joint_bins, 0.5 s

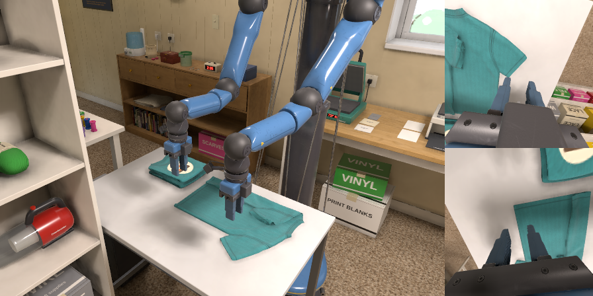R joints -6 24 74 0 -99 -86, 580 -167 172, 0 0 -100, -100 -3 0, 32. L joints -9 40 48 0 -88 100, 649 130 173, 0 0 -100, 100 3 0, 32. Torso joints 836. Base. Camera 1320 591 823, -70 -54 -47, -61 79 2

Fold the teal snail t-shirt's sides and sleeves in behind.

128 128 127 128 128 128 88 128 128 128 128 128 128 86 98 128 128 128
